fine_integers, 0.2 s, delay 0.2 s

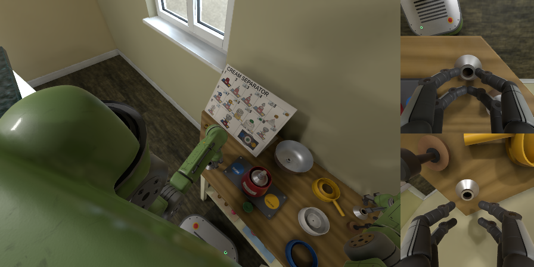R 640 -491 827, 24 -24 -94, 70 71 0, 42, tips 18 -29 147, 18 29 147, -18 29 147, -18 -29 147. L 415 210 786, 0 0 -100, 23 97 0, 24, tips 18 20 146, 18 -20 146, -18 -6 141, -18 6 141. Base. Camera 90 42 1586, 44 34 -83, 61 -79 0
63991,-49088,82698,10648,26062,-1850,4188,1842,-2920,14686,1842,2869,14668,-1842,2869,14668,-1842,-2896,14666,41536,21021,78618,-3676,-31188,-20,2409,1841,2038,14607,1842,-1971,14611,-1842,-623,14119,-1842,636,14119,0,0,0

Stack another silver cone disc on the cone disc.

63982,-49086,82717,10649,26064,-1850,4251,1842,-2935,14691,1842,2835,14678,-1842,2835,14678,-1842,-2932,14681,41827,19777,81544,-3675,-31195,-35,865,1841,515,14060,1842,-69,13860,-1842,2,13886,-1842,11,13887,4,11,2
